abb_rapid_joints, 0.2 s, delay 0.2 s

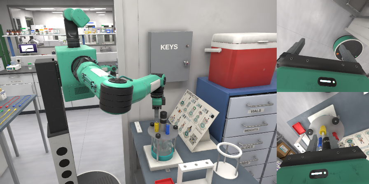R joints 54 91 -63 131 -96 83 -109, 379 -428 279, 0 -1 -100, 50 86 -1, 36. L joints 7 64 -7 86 64 -88 0, 482 627 130, 0 0 -100, 0 -100 0, 110. Torso joints 825. Base. Camera -71 -1137 736, 41 84 -35, 90 -44 -2
T_ROB_R: MoveAbsJ [54.0,91.0,-62.9,131.2,-96.1,83.1,-108.9], vmax, fine, tool0;
T_ROB_R: g_MoveTo 35.6;
T_ROB_L: MoveAbsJ [6.7,63.9,-7.5,86.2,64.2,-88.3,-0.1], vmax, fine, tool0;
T_ROB_L: g_MoveTo 110.0;
Set_torso [824.9];
Set_base [0.0,0.0,0.0];

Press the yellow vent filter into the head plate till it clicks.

T_ROB_R: MoveAbsJ [60.1,93.3,-54.9,135.5,-85.7,92.8,-106.6], vmax, fine, tool0;
T_ROB_R: g_MoveTo 82.0;
